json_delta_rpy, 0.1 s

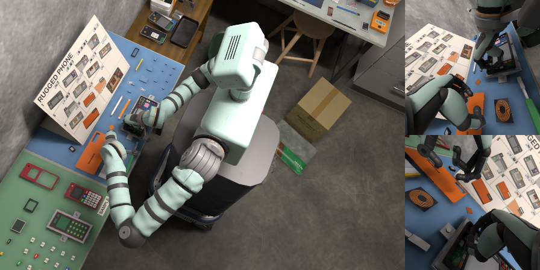R 353 83 816, 0 0 -100, 100 1 0, 0, tips 15 34 90, 17 43 91, 6 37 60. L 374 196 863, -1 0 -100, -65 76 0, 14, tips 14 -21 91, 14 -58 92, 5 -36 62. Base. Camera 80 625 2297, -1 -40 -92, -91 -38 17

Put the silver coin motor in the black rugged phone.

{"right": {"position": {"x": -0.1, "y": 0.4, "z": -2.5}, "thumb": {"thumb_x": 0.4, "thumb_y": 2.8, "thumb_z": -1.4}, "index": {"index_x": 0.3, "index_y": -2.3, "index_z": -1.4}, "middle": {"middle_x": 0.0, "middle_y": 0.1, "middle_z": -1.2}}}
